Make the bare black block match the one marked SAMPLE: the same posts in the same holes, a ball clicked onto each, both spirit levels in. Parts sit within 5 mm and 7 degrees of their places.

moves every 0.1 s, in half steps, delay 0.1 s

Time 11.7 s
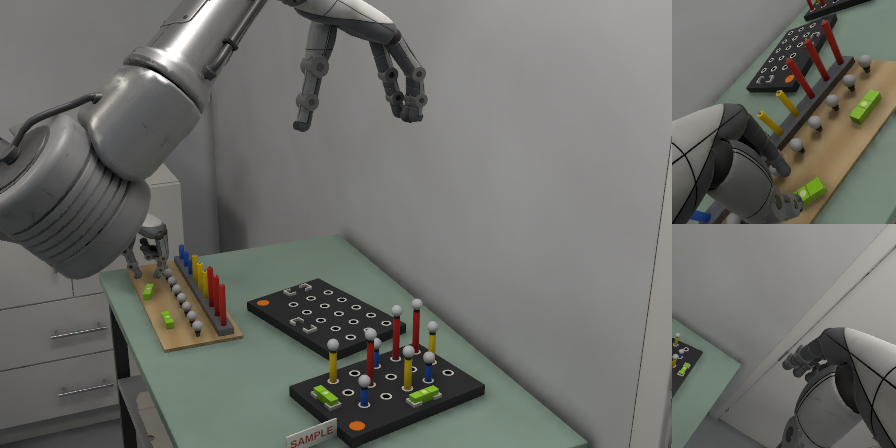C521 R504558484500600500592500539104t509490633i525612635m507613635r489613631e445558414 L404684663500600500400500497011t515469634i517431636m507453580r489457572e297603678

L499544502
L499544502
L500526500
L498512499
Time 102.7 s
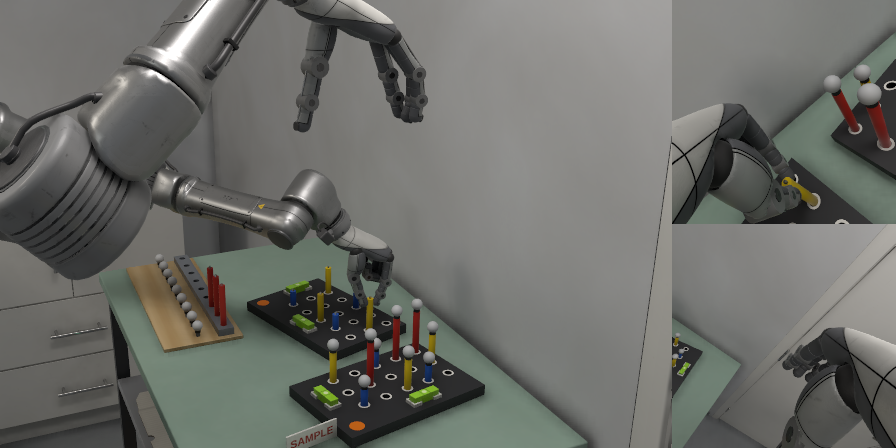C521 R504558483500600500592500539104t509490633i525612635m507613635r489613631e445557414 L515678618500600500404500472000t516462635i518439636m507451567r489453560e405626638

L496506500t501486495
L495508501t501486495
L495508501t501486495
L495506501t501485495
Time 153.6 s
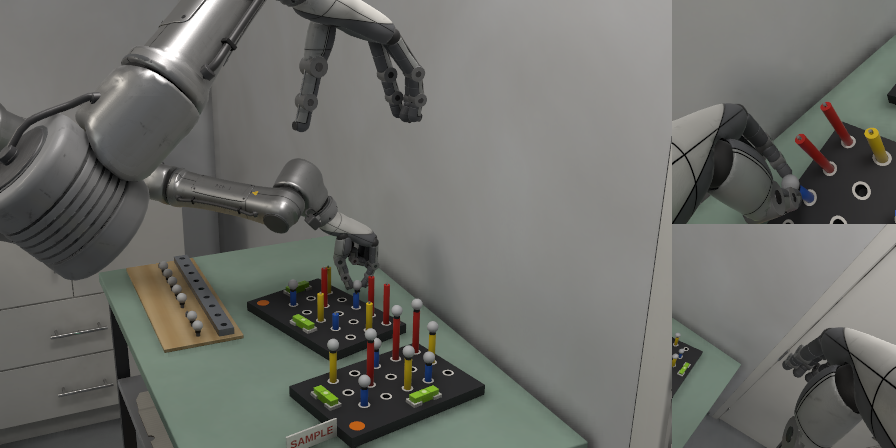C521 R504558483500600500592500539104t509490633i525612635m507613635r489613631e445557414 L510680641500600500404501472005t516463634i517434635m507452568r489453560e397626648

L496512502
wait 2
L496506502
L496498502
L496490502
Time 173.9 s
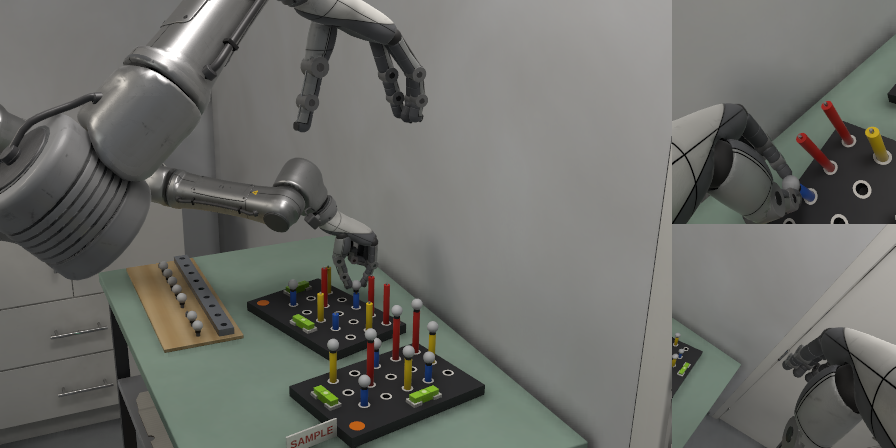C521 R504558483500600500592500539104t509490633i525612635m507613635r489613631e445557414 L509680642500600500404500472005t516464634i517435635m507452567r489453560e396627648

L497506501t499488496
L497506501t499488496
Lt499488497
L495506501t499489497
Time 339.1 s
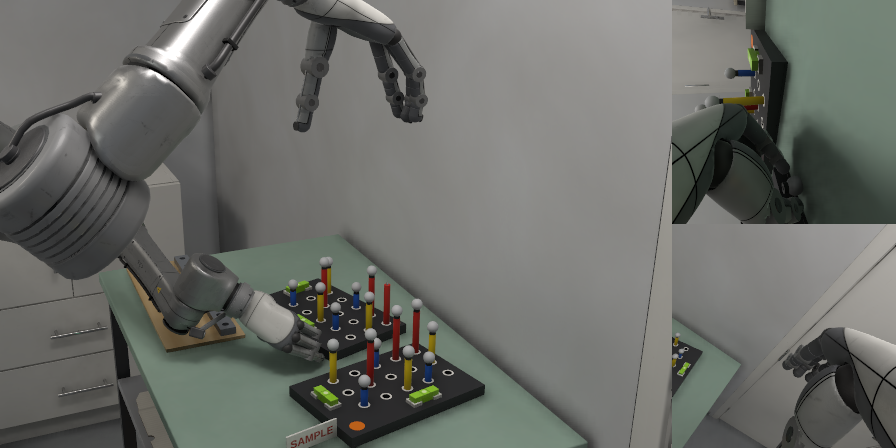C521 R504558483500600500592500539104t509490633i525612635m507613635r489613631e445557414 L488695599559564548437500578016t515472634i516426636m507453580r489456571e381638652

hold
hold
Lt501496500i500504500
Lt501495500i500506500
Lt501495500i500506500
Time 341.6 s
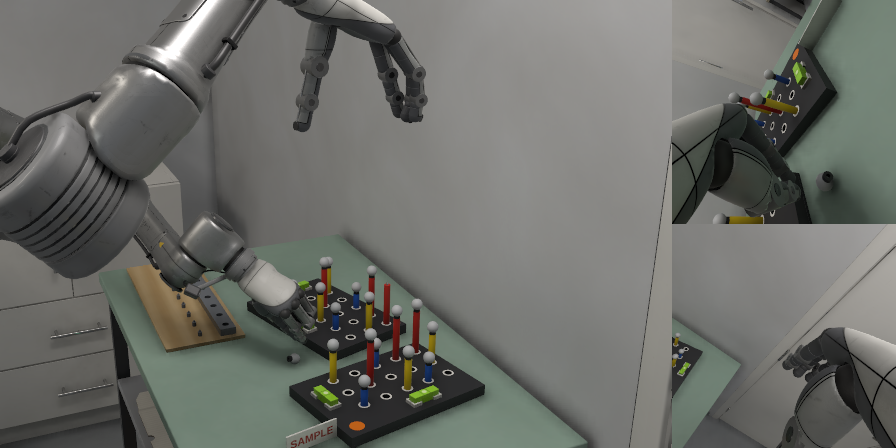C521 R504558483500600500592500539104t509490633i525612635m507613635r489613631e444557413 L483686598541586530430509570000t517458635i518442636m507453580r489457571e382627660

L497498501489506519500t499507500i499492500
L500498500482510529500t498513500i499486500
L500498500480510532500t498514500i499485500
L500498500480510532500
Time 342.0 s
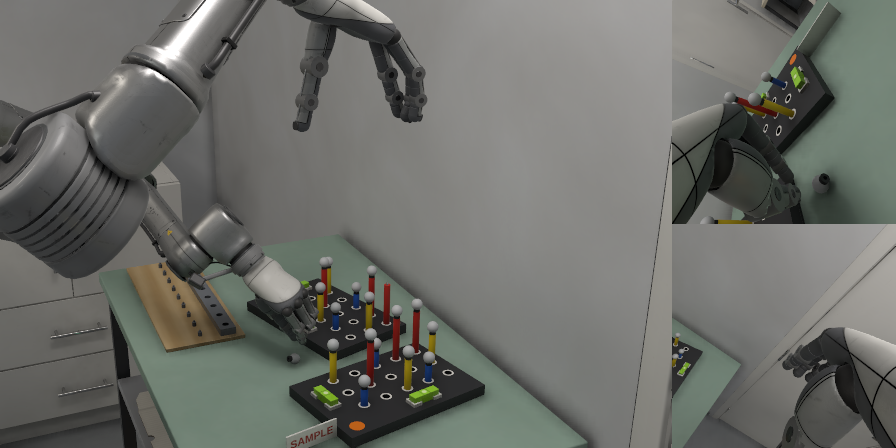C521 R504558483500600500592500539104t509490633i525612635m507613635r489613631e444557413 L483686597534591524431507572000t517460634i517439635m507453580r489457572e387619662

L500498500480510532500i499496500
L500498500480508532500t500501500
L501500503481508531500
L501496503485506524500
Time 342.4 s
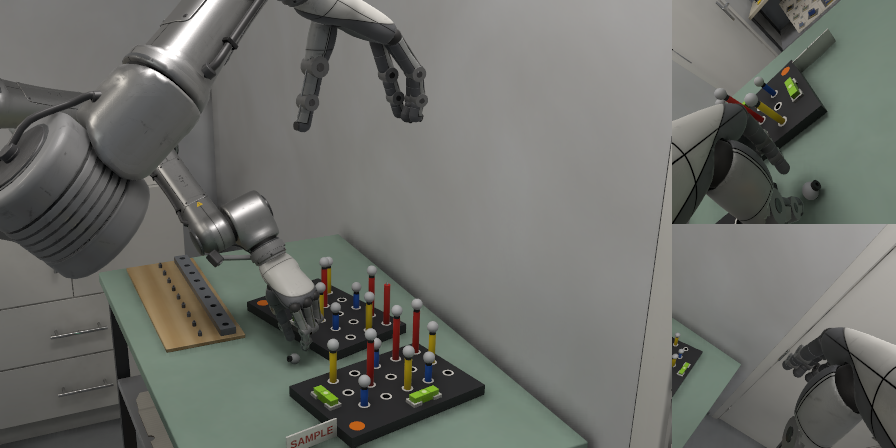C521 R504558483500600500592500539104t509490633i525612635m507613635r489613631e444557413 L482687596510599507436501577016t515472634i516427636m507453580r489457572e398601661

hold
L496496500498500503500
hold
hold
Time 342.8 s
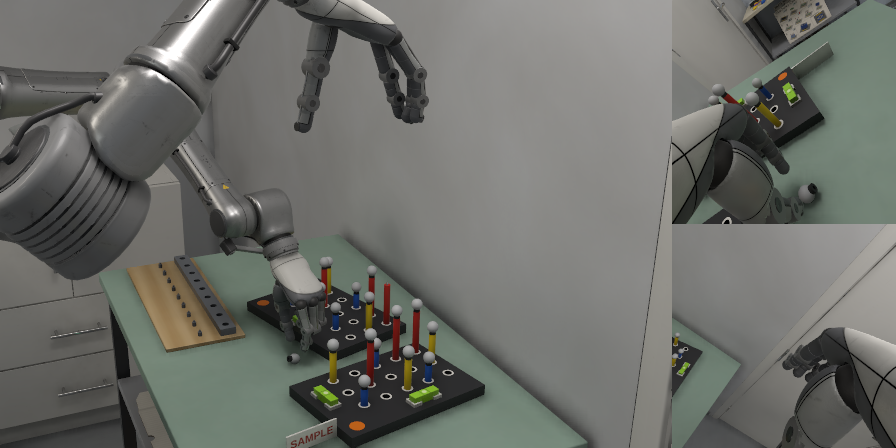C521 R504558483500600500592500539104t509490633i525612635m507613635r489613631e444557413 L482687596500600500438500579016t515472634i516427636m507453580r489457572e404591657

hold
hold
L497498498
L497498498
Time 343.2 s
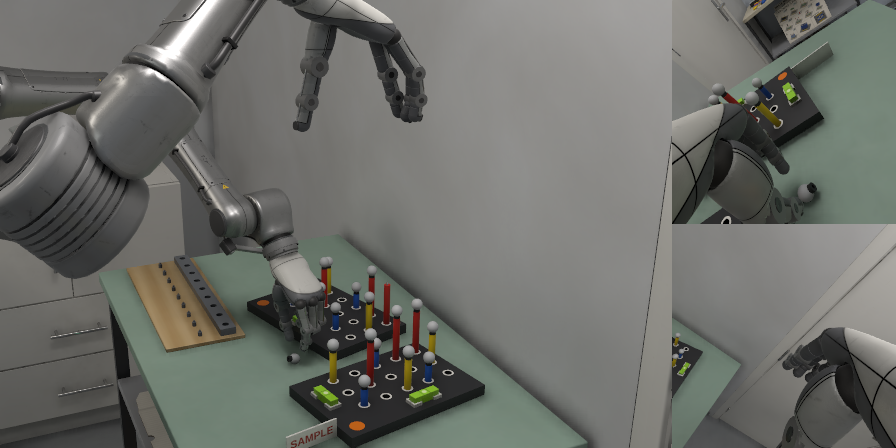C521 R504558483500600500592500539104t509490633i525612635m507613635r489613631e444557413 L482687596500600500438500578016t515472634i516427636m507453580r489457572e404591657

hold
hold
L496506502494500506500
L498514503490500513500
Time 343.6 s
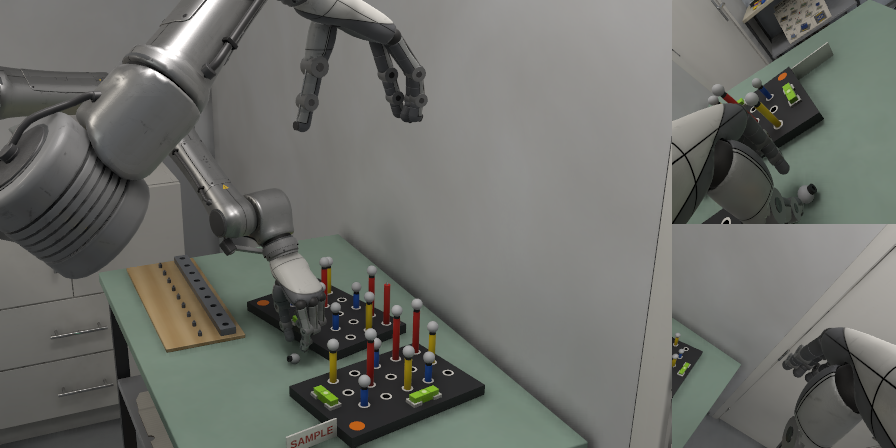C521 R504558483500600500592500539104t509490633i525612635m507613635r489613631e444557413 L482687596499600500438500578016t515472634i516427636m507453580r489457572e404591657

L500518504486500519500
L501518503484502523500
L498516503483502520500
L496516502486500515500
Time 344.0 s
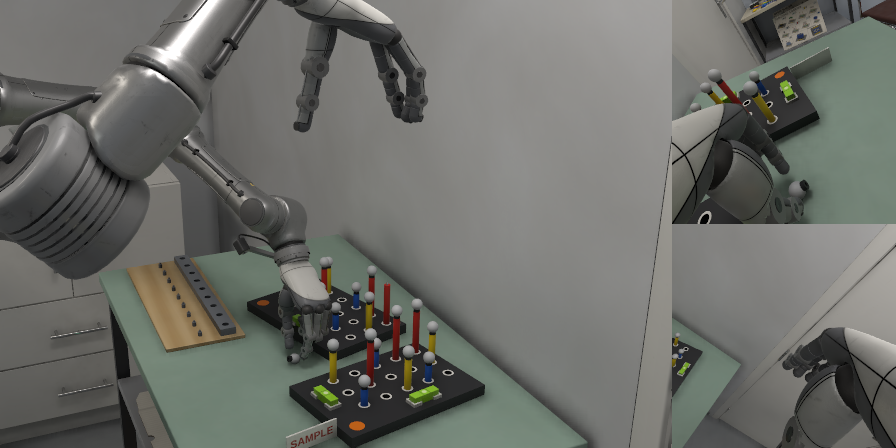C521 R504558483500600500592500539104t509490633i525612635m507613635r489613631e444557413 L482691596485598489439500579016t515472634i516427636m507453580r489457572e405598654

L496516502492500509500
L497514501
L497510501
hold
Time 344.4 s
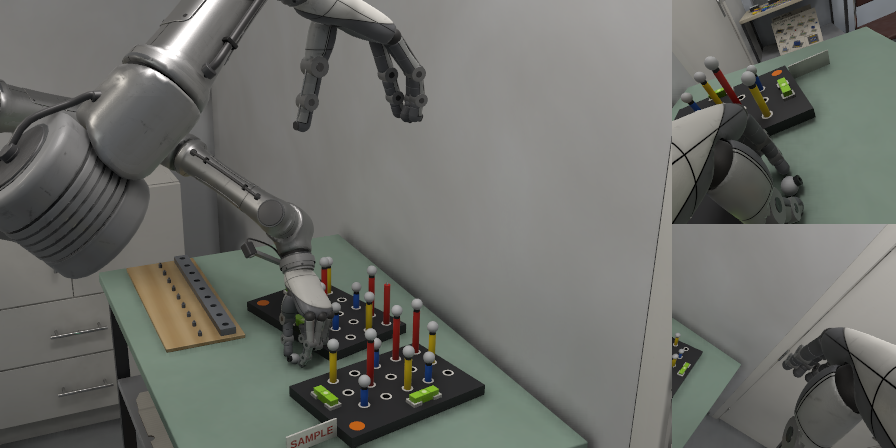C521 R504558483500600500592500539104t509490633i525612635m507613635r489613631e444557413 L482694596479596484439500579016t515472634i516427636m507453580r489457572e405605651

hold
hold
Lt501496500i500504500
L499500502t501495500i500506500
Lt501494500
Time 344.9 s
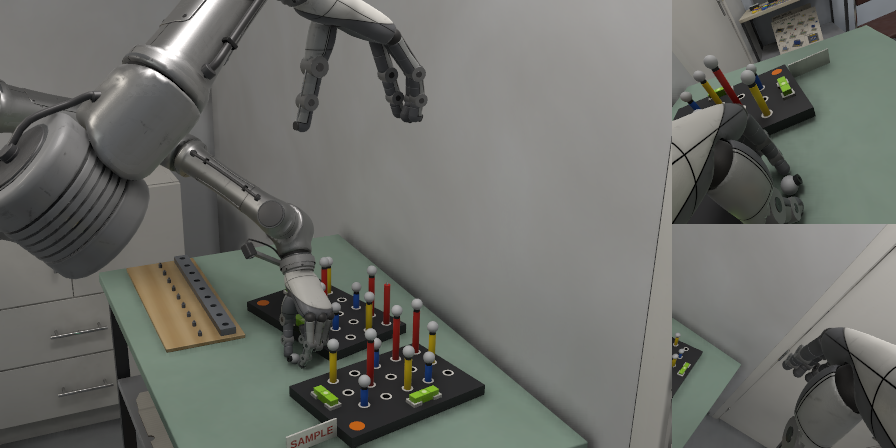C521 R504558483500600500592500539104t509490633i525612635m507613635r489613631e444557413 L482695596479597484439500579014t515471634i516429636m507453580r489457572e406606651

L498498499501500498500t501495500i501506500
L497488498505496496500t501495500i501506500
L494478499510492492500t501495500i501506500
L483474497517486487500t500497499i500504499r500500499
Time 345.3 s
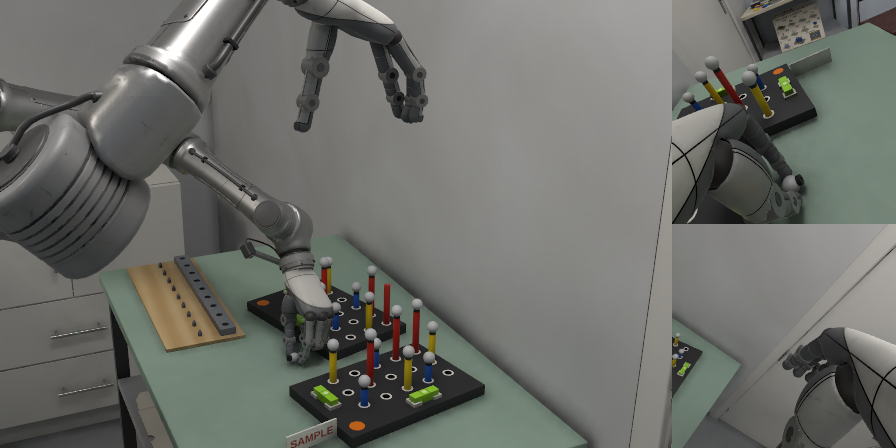C521 R504558484500600500592500539104t509490633i525612635m507613635r489613631e444557413 L482694596480597485438499578007t516466635i517434636m507453580r489457572e406604652

L474476496522482483500t501492497i501508497m500500498r500500497
L471482494519484484500t501488496i502512495m500500496
L467490485513490489500t501487496r500500497e489484514
L467496485511490490500t501487496i502512496m500500496r500500497e467540527
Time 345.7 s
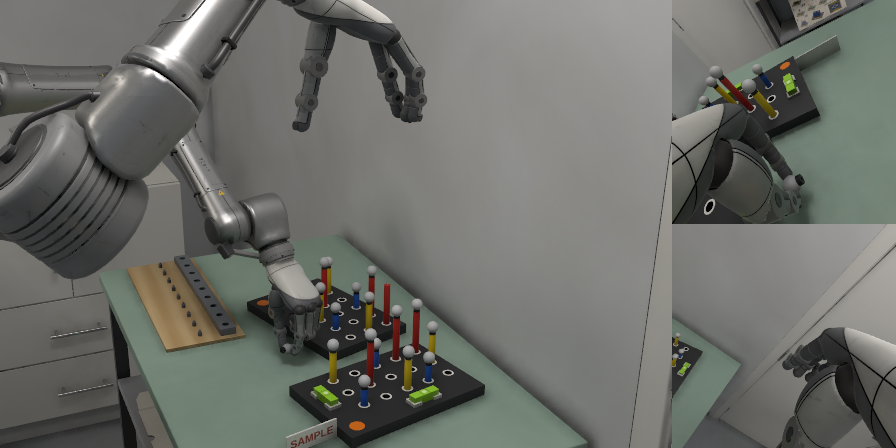C521 R504558483500600500592500539104t509490633i525612635m507613635r489613631e444557413 L479690596492600498429495571005t516466634i517436635m507453578r489456569e407587656

L469496490516484486500t501487496m500500497r500500497e452568532
L467494492520480482500t501487496m500500497r500500497e449582525
L466496491524480480500t501488497m500500497r500499497e460578511
L465500488524480480500t501488497m500500497r500499497
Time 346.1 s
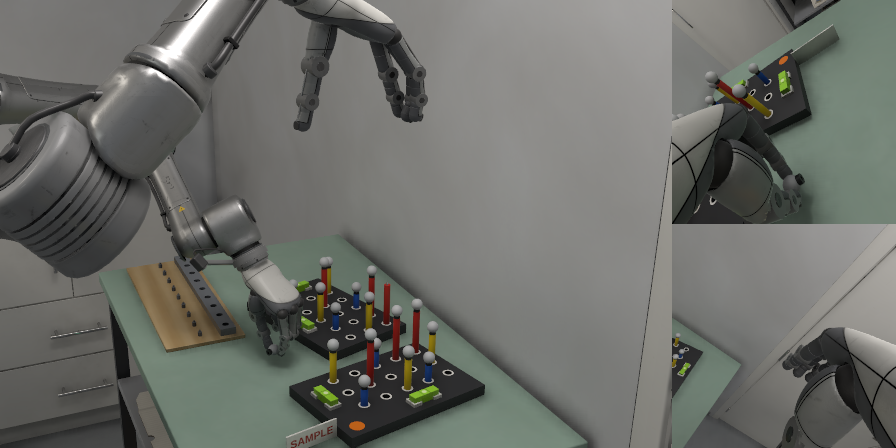C521 R504558484500600500592500539104t509490633i525612635m507613635r489613631e444557413 L472689594502599512421494561005t516465634i517436635m507453574r489456565e397599662

L465502488523480481500t501488497m500500497r500499497
L467506489523480481500t501488497m500500497r500499497
L469512490525480482500t501488496m500500497
L470516491525480482500t501488496m500499498r500499499
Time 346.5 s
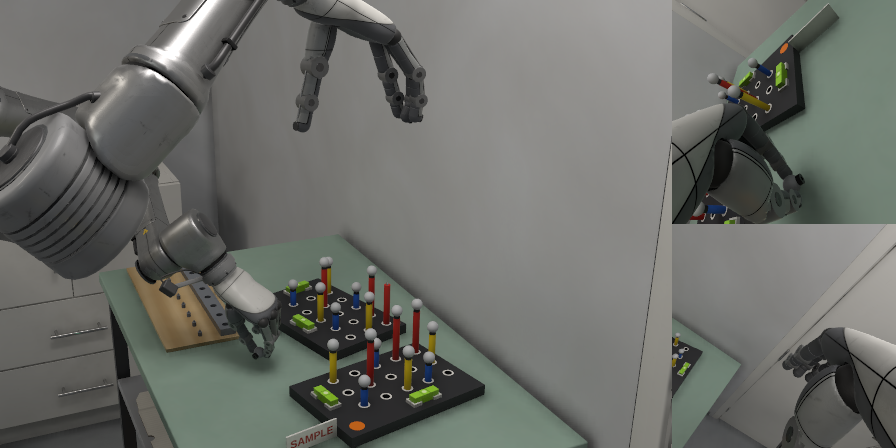C521 R504558483500600500592500539104t509490633i525612635m507613635r489613631e444557413 L466689592511596527413496550005t516465634i517436635m507453570r489455562e392612661

L478518494521484485500t501488496r500499499
L486522496516488489500t501488497m499499499
L493520500510492495500t501488497
L496514502t501488497
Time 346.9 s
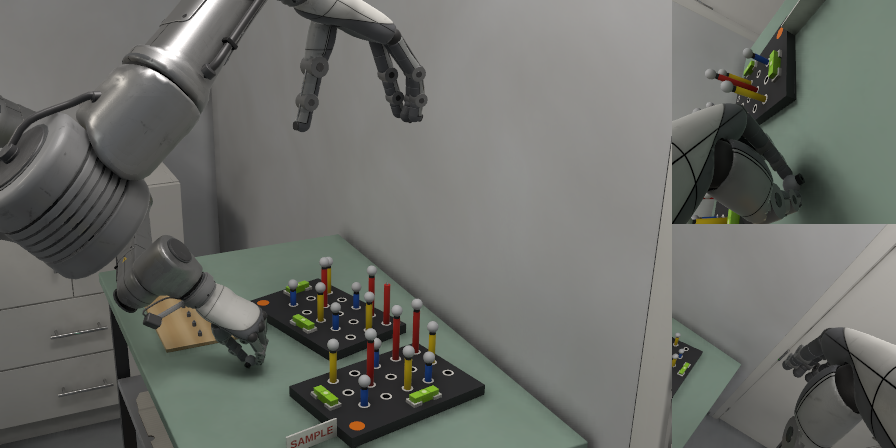C521 R504558483500600500592500539104t509490633i525612635m507613635r489613631e445557414 L462693590517589542408500538005t516465634i517436635m507452568r489454560e392622656

Lt501488496
L497502501t501488496
Lt501488496
Lt501488497
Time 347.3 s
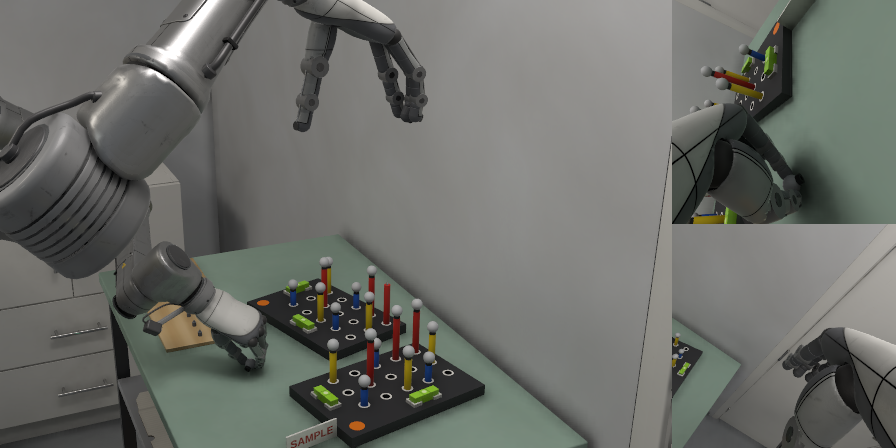C521 R504558484500600500592500539104t509490633i525612635m507613635r489613631e445557414 L462695591517588544407500537005t516465634i517436635m507452568r489454560e392624654

Lt501490498i502511497
Lt500496499i500504499
Lt500500499i500499500
hold
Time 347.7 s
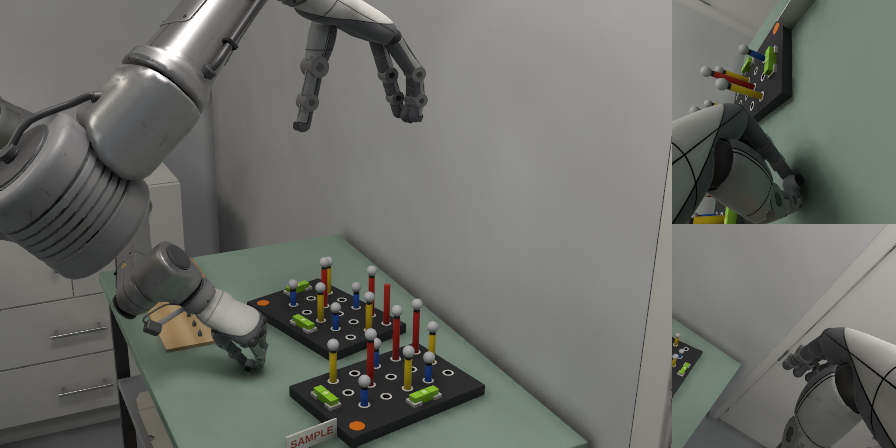C521 R504558483500600500592500539104t509490633i525612635m507613635r489613631e445557414 L462695591517588544407500537006t516465634i517435636m507452568r489454560e392624654

Lt500501500i500499500
hold
Lt500502500i500498499
Lt499505500i499493500m500500502r500501502
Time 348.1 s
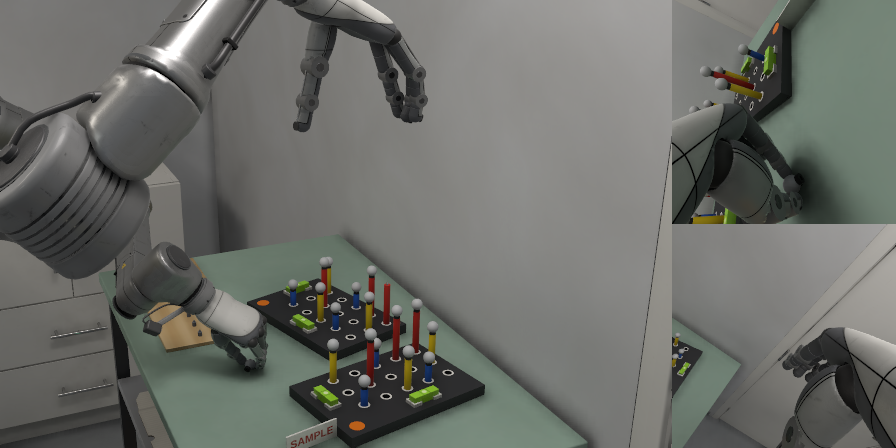C521 R504558483500600500592500539104t509490633i525612635m507613635r489613631e445557414 L462695591517588544407500537009t516467634i517434636m507452568r489454560e392624654

Lt499506500m500501505r500501506
Lt499504500m500503506r500502508
Li500498500m500501507r500502507
Lr500501505
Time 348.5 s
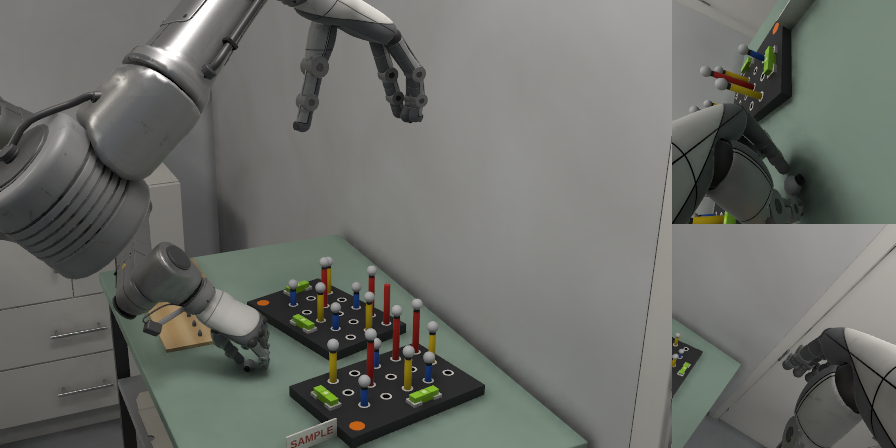C521 R504558483500600500592500539104t509490633i525612635m507613635r489613631e445557414 L462695591517588544407500537016t515473634i516426636m507454573r489456567e392624654

Lm500499505
L497492501m500500502r500500502
L497484501m500500502e507486504
L498480503491500504500m500500502
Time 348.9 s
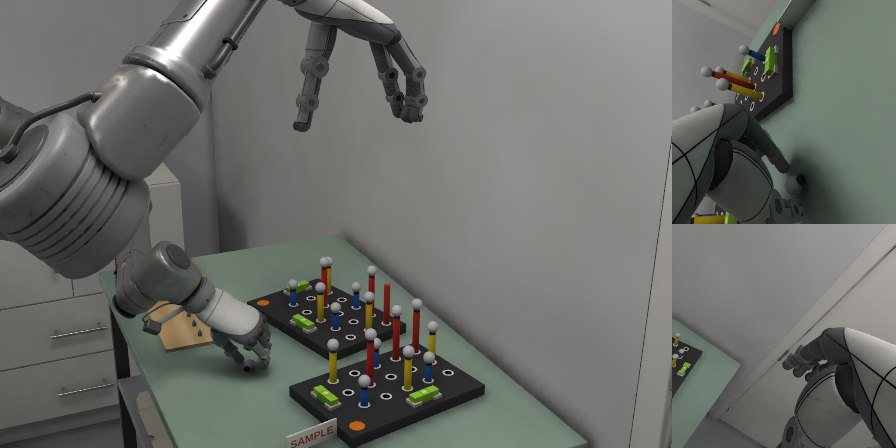C521 R504558483500600500592500539104t509490633i525612635m507613635r489613631e445557414 L462694591517588544407500537017t515473634i516426636m507453578r489456571e392624654

L501482505479500508500
L502482508470500510500
L502484508468500513500m500499501
L502482508467500512500
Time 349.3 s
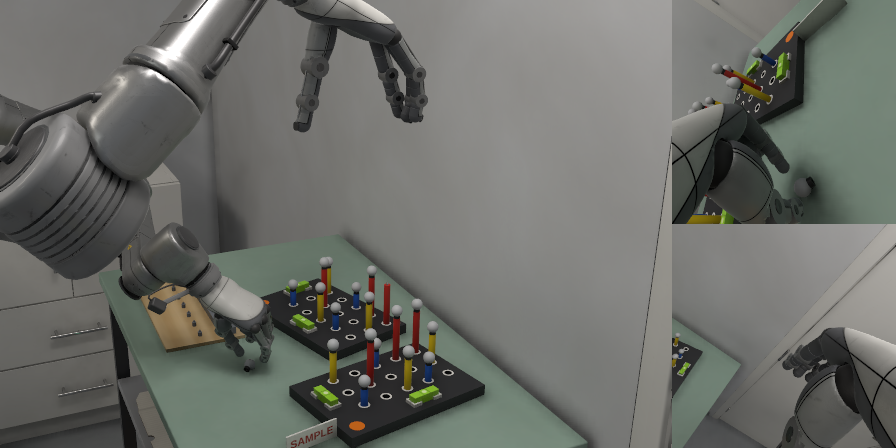C521 R504558483500600500592500539104t509490633i525612635m507613635r489613631e445557414 L462691591512595529407500537017t515473634i516426636m507454580r489456571e390620659

L503482507467500512500
L500484507467500512500
L502486508469500512500
L501490505480500506500
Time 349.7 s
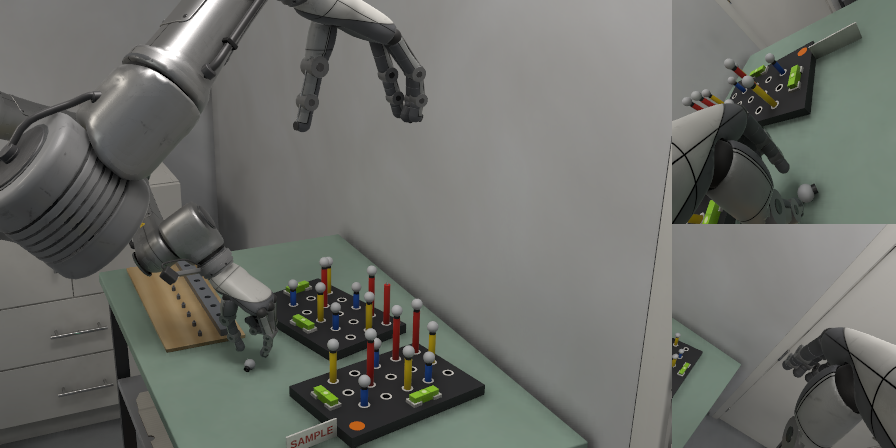C521 R504558483500600500592500539104t509490633i525612635m507613635r489613631e444557413 L463688591502600506407500537017t515473634i516426636m507453580r489456571e386615665

L499494502
hold
hold
hold
hold
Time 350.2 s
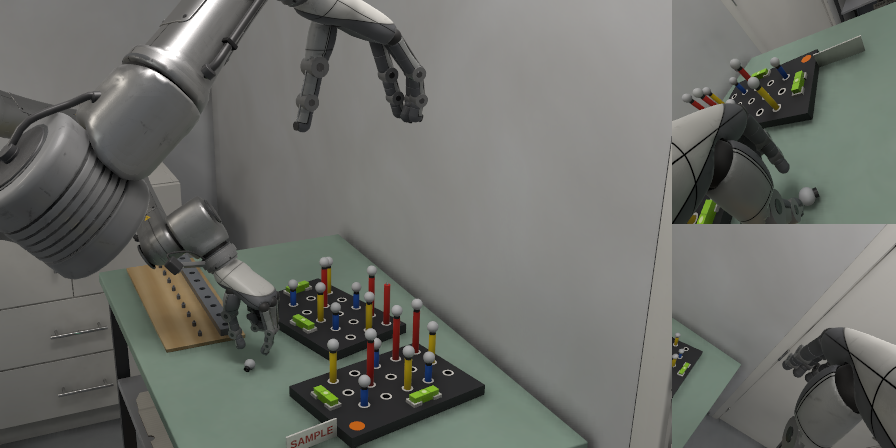C521 R504558483500600500592500539104t509490633i525612635m507613635r489613631e444557413 L463687591500600500407500537017t515473634i516426636m507453580r489456571e384613667

hold
L498498503
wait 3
L496504502490500505500e502488504
L497508505479502511500
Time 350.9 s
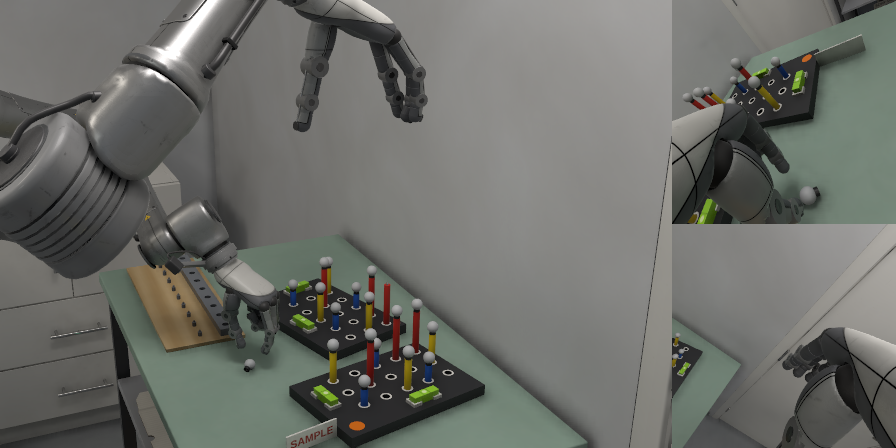C521 R504558483500600500592500539104t509490633i525612635m507613635r489613631e444557413 L463687592500600500407500537017t515473634i516426636m507453580r489456571e384613667

L498508508472502511500
L499508506470502510500
L498510508471502513500
L497510505471504513500
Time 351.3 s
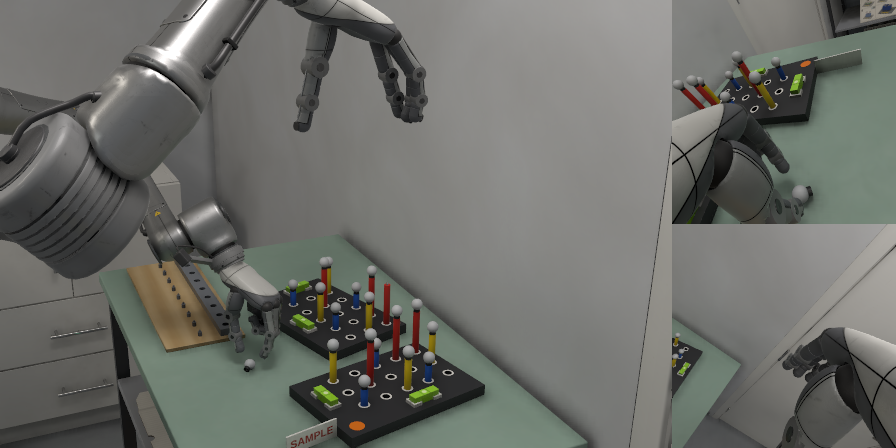C521 R504558484500600500592500539104t509490633i525612635m507613635r489613631e444557413 L463689592492598482408500539017t515473634i516426636m507453580r489456571e383610669

L497510505471502513500
L496510502471502513500
L496508500475502510500e574410470
L496510495479502508500e609384437
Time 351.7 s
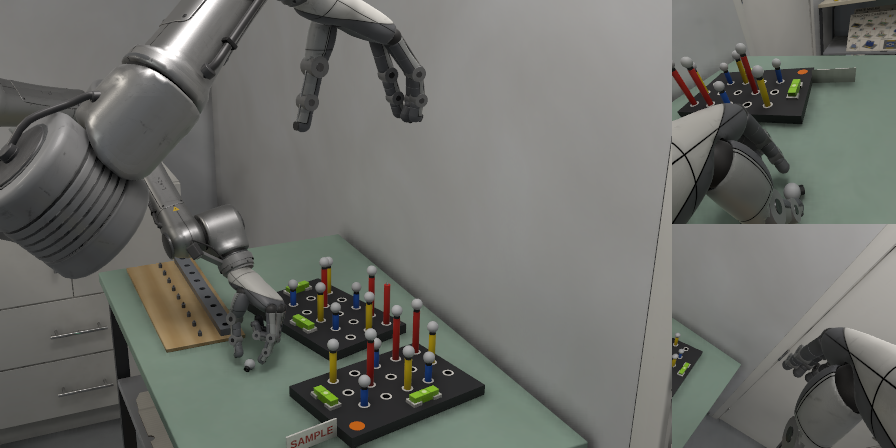C521 R504558483500600500592500539104t509490633i525612635m507613635r489613631e444557413 L462692591482591462409499541017t515473634i516426636m507453580r489457571e388601668

L499508506484500507500e618378410
L502510513e577432432
L500514507e531492468
L492514502e509510489
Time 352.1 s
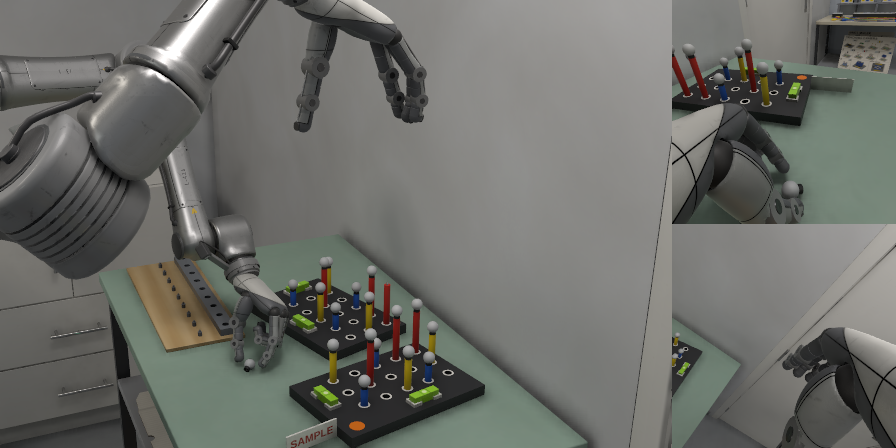C521 R504558483500600500592500539104t509490633i525612635m507613635r489613631e444557413 L463693592479585452409501541017t515473634i516426636m507453580r489456571e407581656

Le502506497
hold
Lt500502501
Lt500501501i500503500
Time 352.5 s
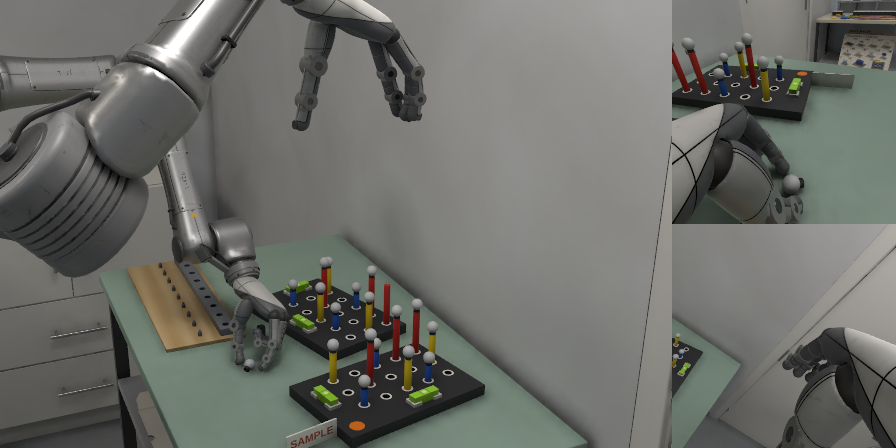C521 R504558484500600500592500539104t509490633i525612635m507613635r489613631e444557413 L462695593478585452409500541016t515471633i516426636m507453580r489456571e407582655

L495504497t500497501i500506500
L493504496e495514504
Lt501495500i500506500e495516504
L495504497t501495500i501506500
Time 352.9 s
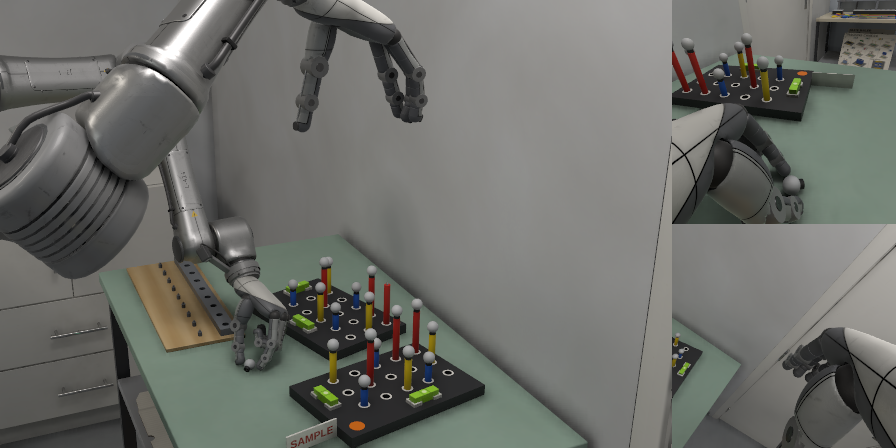C521 R504558483500600500592500539104t509490633i525612635m507613635r489613631e444557413 L463695592478585452409500541014t515471634i517429636m507453580r489456571e407583656

L496496495t501495500i501506500e494512506
L496492488501500498500t501494500i501507500e478526521
L493494481508500495500t500498499i500503499e434576551
L492492498516498493500t501494498i501508497m500500498r500500499e403608563
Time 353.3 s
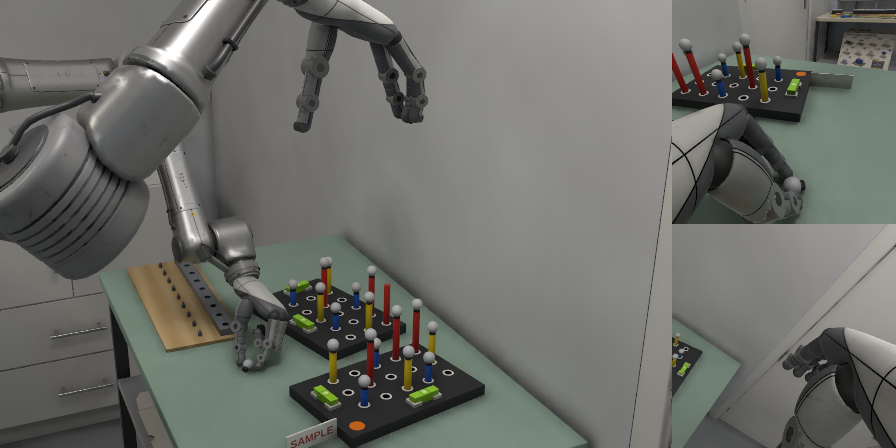C521 R504558483500600500592500539104t509490633i525612635m507613635r489613631e444557413 L462694591478585453409499541007t516467635i517435637m507453580r489456571e404585659

L494490513519496493500t501489496i502511495m500500496r500500497e416598542
L494490506521496492500t501486496i502512496e442576518
L498494496528496489500t501486496m500500497r500500497
L499496495532494487500t501487496m500500497r500500497
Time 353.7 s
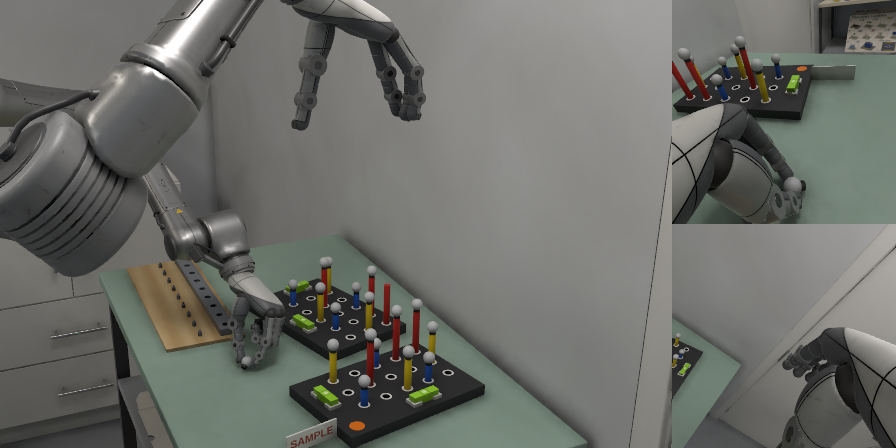C521 R503557484500600500592500539104t509490633i525612635m507613635r489613631e444557413 L462693592482592464408498540005t516466634i518437635m507453577r489456569e387605668

L499496495534494486500t501488497i502512496m500500497r500500497
L497496493534496486500t501488497m500500497r500500497
L495496492533496488500t501488497m500500497r500499497
L495496492533496488500t501488497m500500497r500499497
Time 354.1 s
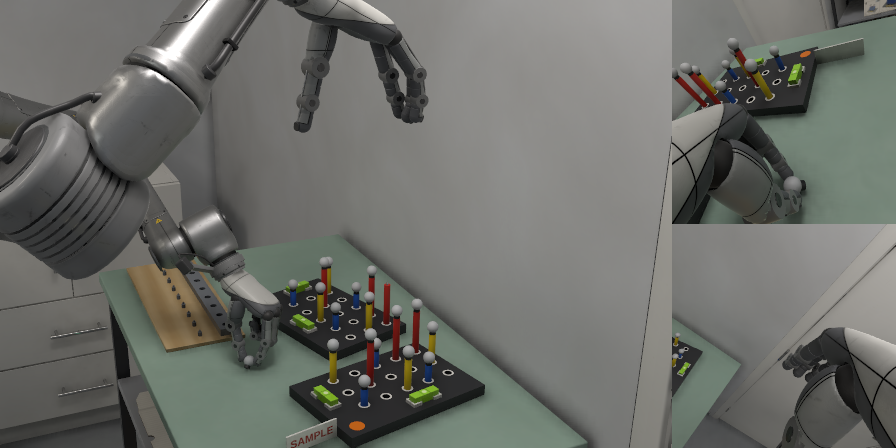C521 R504558483500600500592500539104t509490633i525612635m507613635r489613631e444557413 L462693592492599488407497536005t516465634i518437636m507452574r489456565e383615667

L497496493533496488500t501488497m500500497r500499497
L497498493533496488500t501488497m500500497r500499498
L497498493535496489500t501488496m500499497
L495498492535496489500t501488496r500498499
